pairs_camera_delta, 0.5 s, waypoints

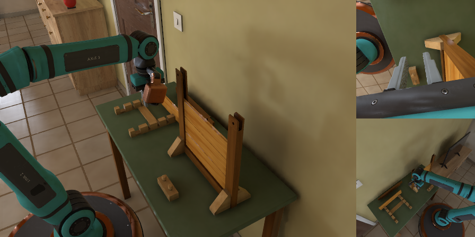R -102 -63 1164, 6 80 60, 88 -32 35, 28. Base. Camera 1585, -5 -80 -60

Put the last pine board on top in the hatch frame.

position x=+15 y=-62 z=+199 rotation rx=+0.4 ry=-0.2 rz=+0.3 | base forward=+0 left=+0 turn_left=+0.0
